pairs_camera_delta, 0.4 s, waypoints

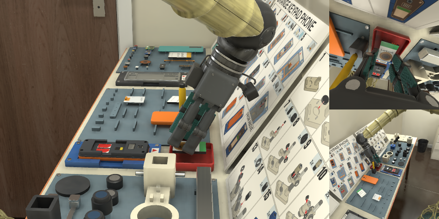R 37 47 794, -45 81 38, -7 39 -92, 39. Base. Camera 404, 0 -92 -39

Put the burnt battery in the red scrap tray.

position x=+2 y=+3 z=+0 rotation rx=-0.1 ry=+0.1 rz=-0.2 grip=-9 | base forward=+0 left=+0 turn_left=+0.0
